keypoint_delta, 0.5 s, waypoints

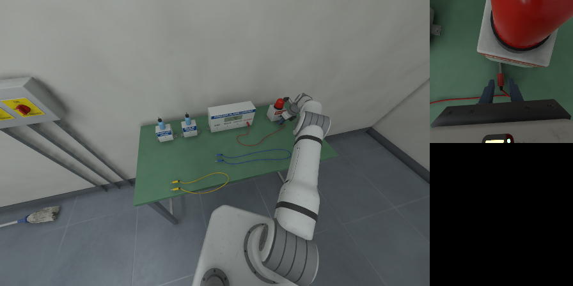R 468 704 744, -14 96 24, 86 0 52, 30. Base. Head 16 52. Camera 735, 0 78 62, 100 0 0

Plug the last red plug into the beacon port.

R496507504505503493506503491 B500500500 E499500
